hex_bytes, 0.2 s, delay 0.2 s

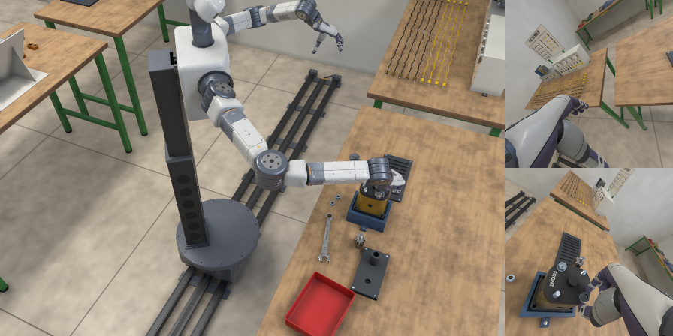R 413 1189 990, 0 100 -1, 74 1 68, 12, tips 16 28 124, 15 65 126, 7 45 62, -10 43 56, -22 41 51. L 296 1073 1717, 0 100 0, -99 0 -17, 96, tips 15 12 123, 21 -106 124, 4 -106 125, -13 -107 122, -28 -104 102. Base. Camera 1372, -2 73 69, 100 3 0

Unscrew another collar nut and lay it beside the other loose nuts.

8037FA7FA7FF80DBA1DEA7F17F78008008008008007F682C8017F882A8057F7822800800800800800800000800800800800800800800800800800800800800800800800800800
